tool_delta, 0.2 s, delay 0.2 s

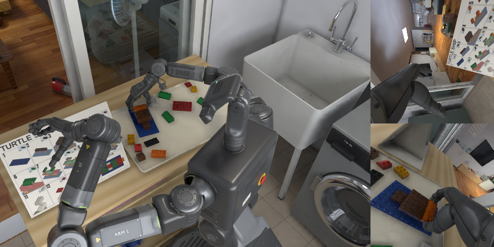R -169 1144 1217, 0 100 0, -93 0 -37, 59, tips 15 11 124, 23 85 126, 6 85 125, -10 43 56, -22 42 51. L -372 789 656, -71 63 -33, 52 15 -84, 96, tips 15 12 123, 21 -106 124, 4 -106 125, -13 -107 122, -28 -104 102. Base. Camera 1201, 3 72 70, 100 -4 0

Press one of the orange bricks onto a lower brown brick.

R501499508500500500484t504539490i499478497m499482496r500499499l500500500 L500500500500500500500 B500500500
